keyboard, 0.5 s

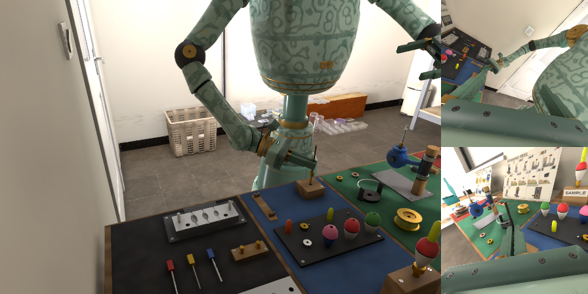R 249 418 686, 89 21 -41, -42 0 -91, 3. L 525 165 801, -98 20 -3, -12 -42 90, 110. Base. Camera 1337, -1 47 89, 100 1 0

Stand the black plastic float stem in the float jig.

R> d1 f8 x3
